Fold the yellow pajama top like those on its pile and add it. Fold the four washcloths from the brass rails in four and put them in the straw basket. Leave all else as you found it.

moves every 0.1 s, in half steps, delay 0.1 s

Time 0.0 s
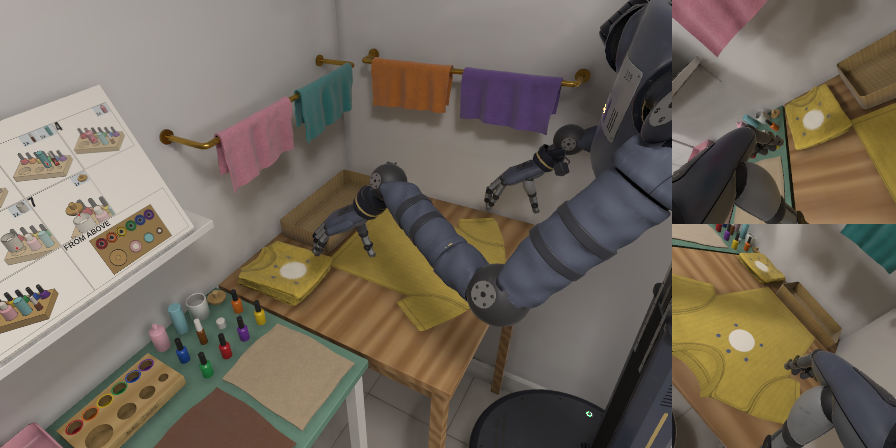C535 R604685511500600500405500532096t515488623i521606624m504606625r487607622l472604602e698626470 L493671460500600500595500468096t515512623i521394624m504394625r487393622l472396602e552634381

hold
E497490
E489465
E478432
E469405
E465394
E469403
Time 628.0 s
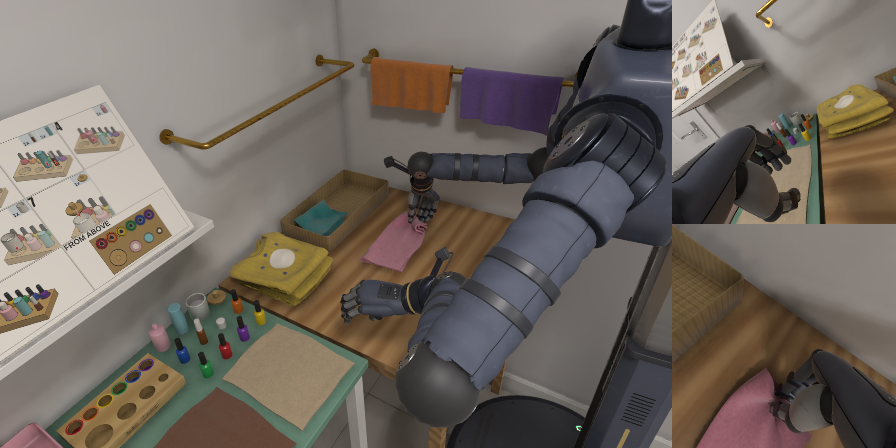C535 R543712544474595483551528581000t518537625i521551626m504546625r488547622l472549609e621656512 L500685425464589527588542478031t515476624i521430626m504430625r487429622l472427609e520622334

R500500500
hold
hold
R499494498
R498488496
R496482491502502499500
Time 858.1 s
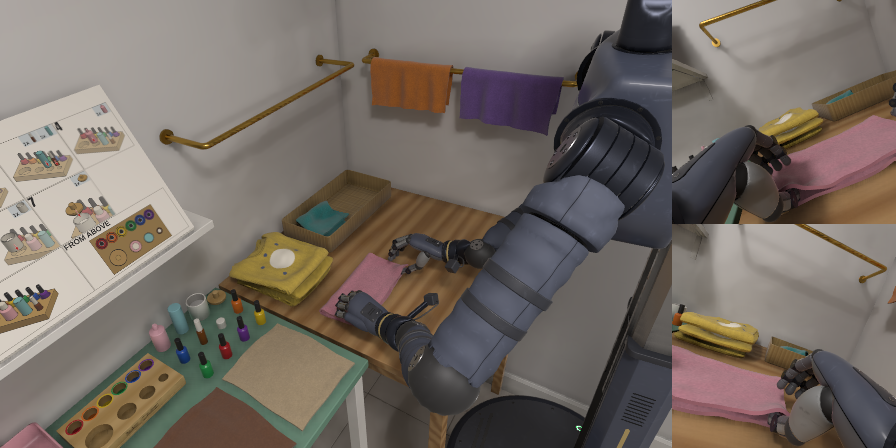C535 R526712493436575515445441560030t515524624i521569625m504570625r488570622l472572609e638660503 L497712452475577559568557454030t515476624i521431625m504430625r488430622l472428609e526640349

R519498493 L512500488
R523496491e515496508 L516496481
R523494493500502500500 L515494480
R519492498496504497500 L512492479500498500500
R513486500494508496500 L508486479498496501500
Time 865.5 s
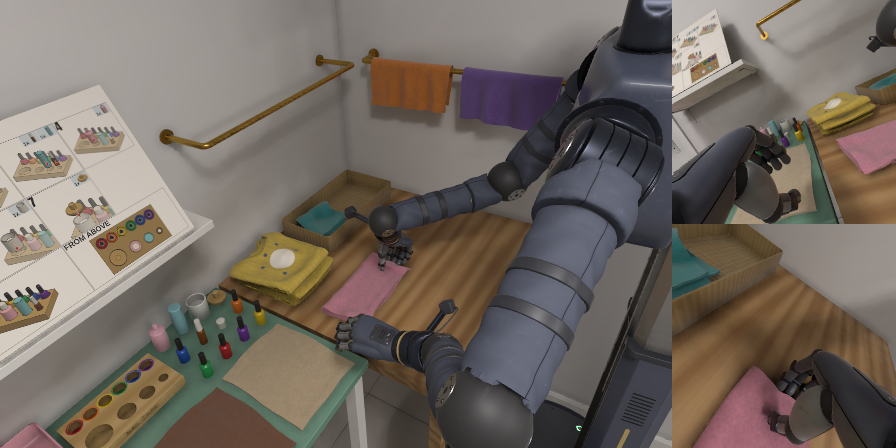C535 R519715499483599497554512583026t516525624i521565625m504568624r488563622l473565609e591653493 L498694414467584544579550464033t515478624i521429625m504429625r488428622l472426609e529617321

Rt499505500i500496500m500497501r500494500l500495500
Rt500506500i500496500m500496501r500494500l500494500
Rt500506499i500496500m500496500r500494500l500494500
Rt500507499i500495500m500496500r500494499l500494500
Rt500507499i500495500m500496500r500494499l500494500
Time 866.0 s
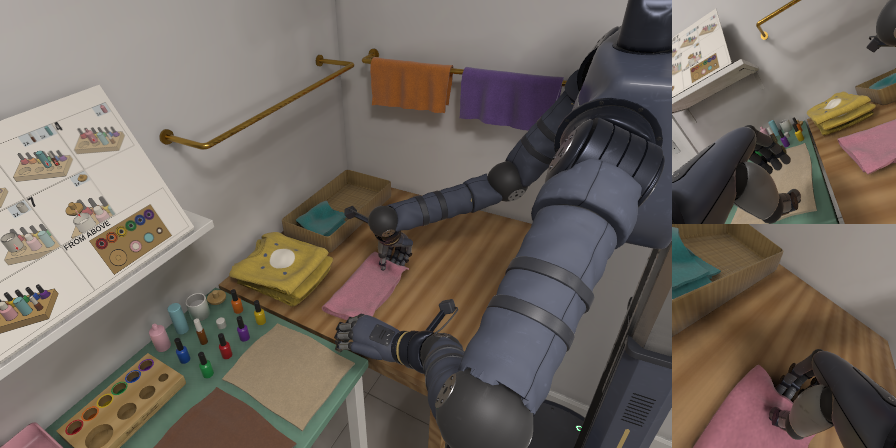C535 R519715499483598496554512583016t515530625i521560625m504562625r488555622l472557609e591653493 L498694414467584544579550464033t515478624i521429625m504429625r488428622l472426609e529617321

Rt500506500i500495500m500496501r500494500l500494500
Rt500501500i500494500m500496501
Ri500494499m500496500
Ri500493499m500495500
Ri500493498m500495500
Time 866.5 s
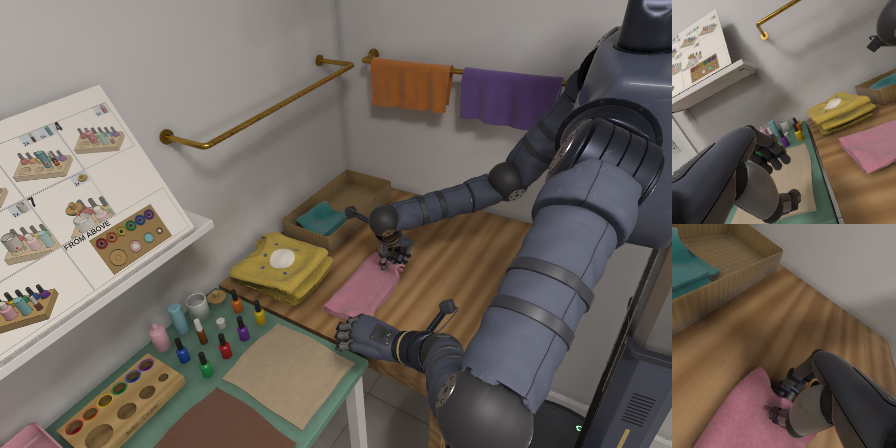C535 R519715499483598496554513583009t515530625i521553626m504556625r488548622l472549610e591653493 L498694414467584544579550464033t515478624i521429625m504429625r488428622l472426609e529617321

Rm500495500
Rm500494499
Ri499499500m500494499
Rt501521494i498492497m500496497
Rt503537485i498483492m500492495
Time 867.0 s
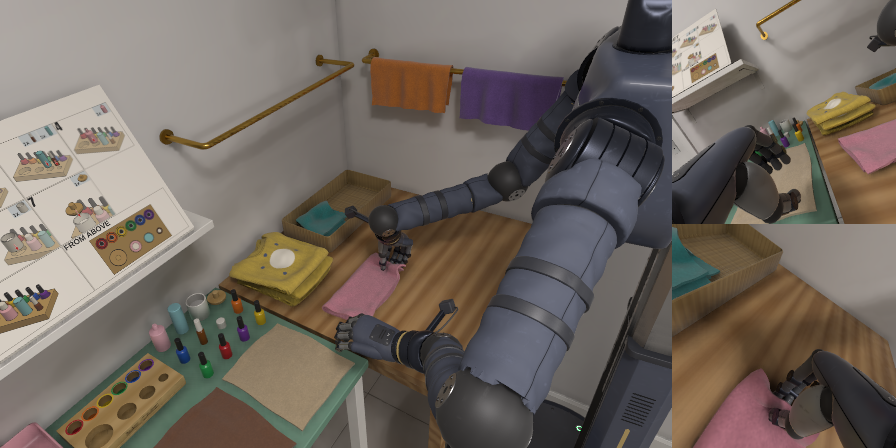C535 R519715499483598496554512583006t515529625i521550626m504550626r488547622l472549610e591653493 L498694414467584544579550464033t515478624i521429625m504429625r488428622l472426609e529617321

Rt506547475i498476487m501488492
Rm501488493
hold
Rt506544476i498475487m502488494
hold
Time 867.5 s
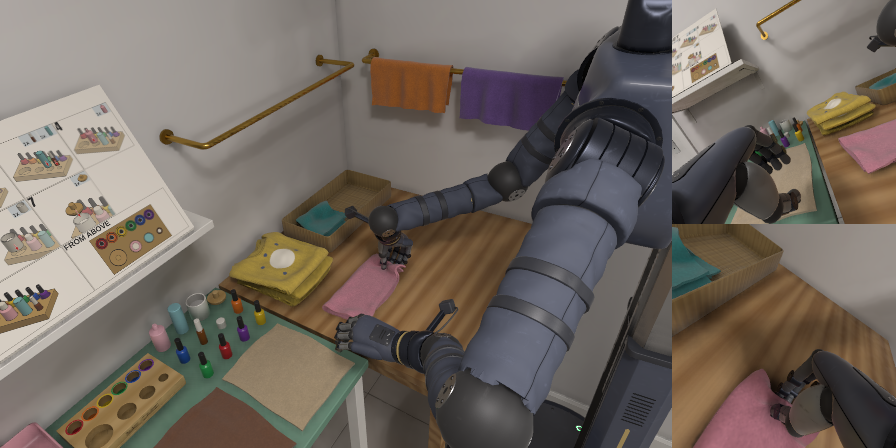C535 R519715499483598496554513583002t516534624i521550626m505551625r488547622l472549610e591653493 L498694414467584544579550464033t515478624i521429625m504429625r488428622l472426609e529617321

Rm500487493
R503508501t506544476i497474486m502487493
hold
R501508502
hold
hold
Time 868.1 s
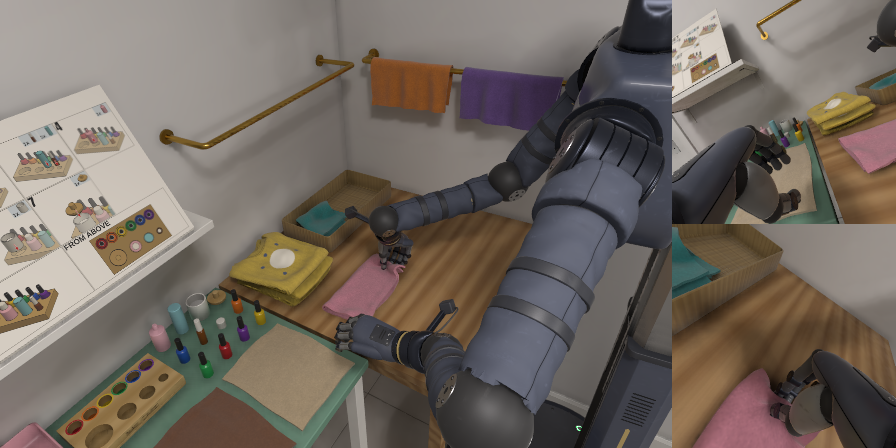C535 R519715498483598496554513583002t516534625i522551626m505550626r488547622l472549610e591653493 L498694414467584544579550464033t515478624i521429625m504429625r488428622l472426609e529617321

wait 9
R501502502
R501496502
R500488500498500501500
R500478500497500504500t504542478i497475487
R501472497t503535485i497479491m500490495
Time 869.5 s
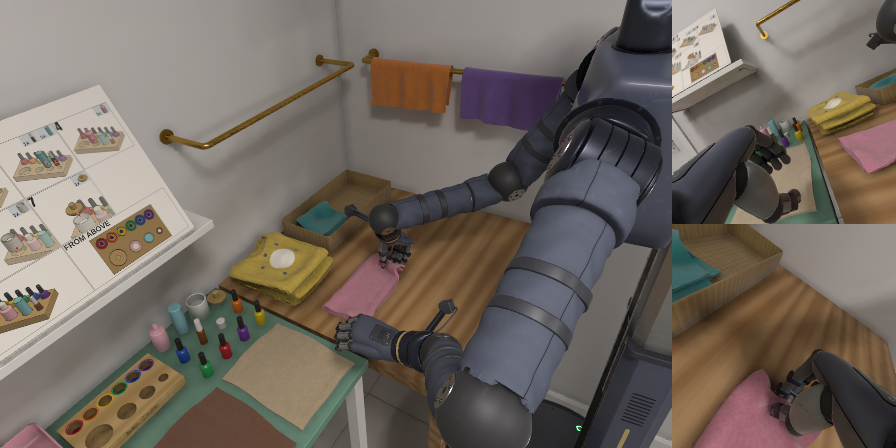C535 R519713498482598495554514583001t516534625i522551626m505550626r488547622l472549610e592654493 L497694414467584544579550464033t515478624i521429625m504429625r488428622l472426609e529617321

R500472496499500503500t502527490i498484493m499492496
R497472495497500504500t501524492i498485494m499493497
R496474495497500504500m499492496
R495476494497500504500t502526491
R494478492497500504500
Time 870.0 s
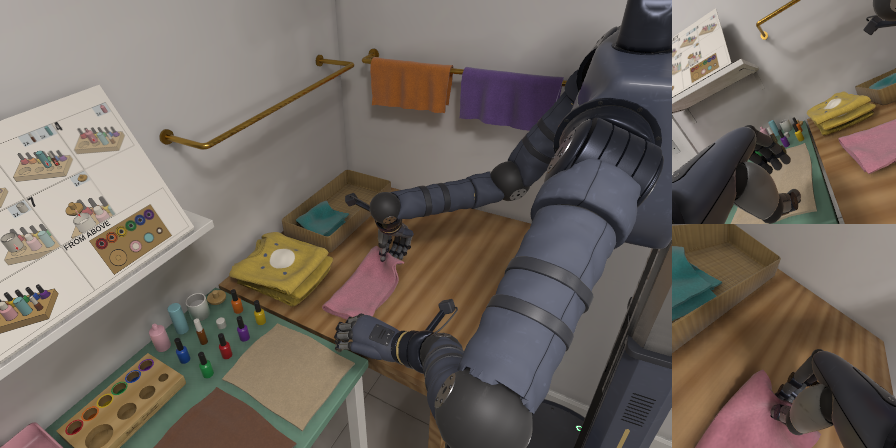C535 R518706497479598494553517583002t514533625i518551626m503550626r488547622l472549610e593654494 L497694414467584544579550464033t515478624i521429625m504429625r488428622l472426609e529617321

R492480488
R490480485497498504500
R487480482497498504500
R486482480496500502500
R484484476497500504500e484490503
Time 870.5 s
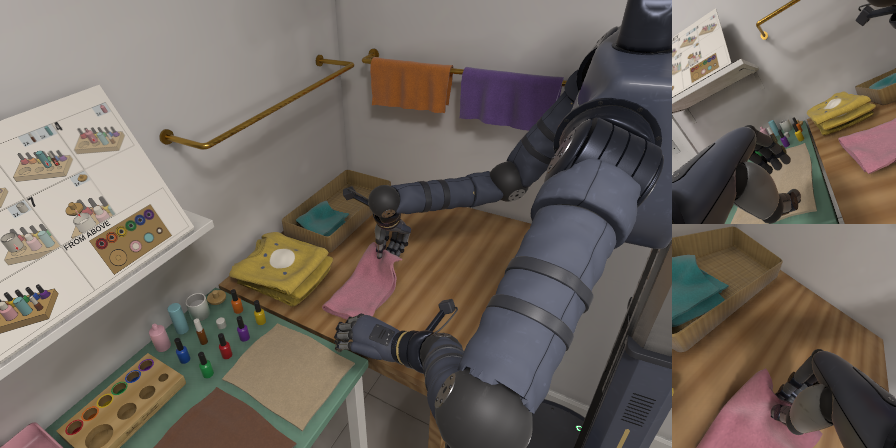C535 R516701494477597491552520583002t514533625i518551626m503550626r488547622l472549610e592654493 L497694414467584544579550464033t515478624i521429625m504429625r488428622l472426609e529617321

R484486476497500504500e481488511
R483488479497500504500e483490506
R484492476495500504500e485490501
R484494476495498504500e486490502
R484496476495498504500e486490502
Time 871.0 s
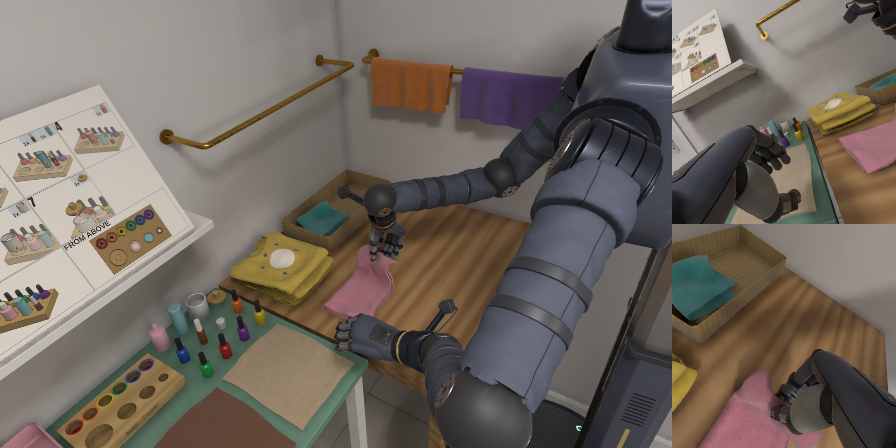C535 R511698488474596489552524582002t514533625i518551626m503550626r488547622l472549610e588651494 L497694414467584544579550464033t515478624i521429625m504429625r488428622l472426609e529617321

R484498476e484490503
R484498476495500504500e483488506
R484498476495498504500e484486508
R485498478495498504500e484486508
R485502478495500504500e484488503
